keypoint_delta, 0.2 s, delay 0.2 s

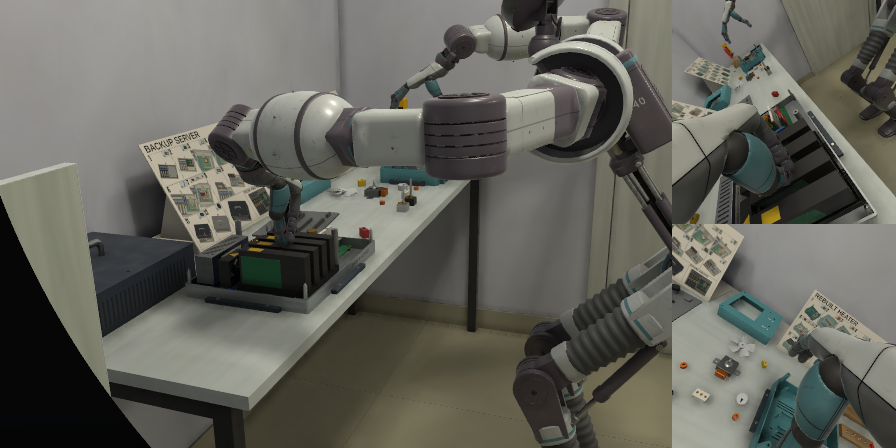R 253 311 2165, 0 100 0, -92 0 39, 119, tips 21 -28 143, 30 144 145, 6 145 145. L -118 420 1316, -1 100 -1, -39 -1 -92, 0, tips 20 -50 153, 29 -64 154, 6 -61 153. Base. Camera 1325, -1 29 96, 100 4 0

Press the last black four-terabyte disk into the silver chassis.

R496501500502499499502499499t500500500m500499501 L498505499501500497504500505t503486495i500509497m500502499 B500500500
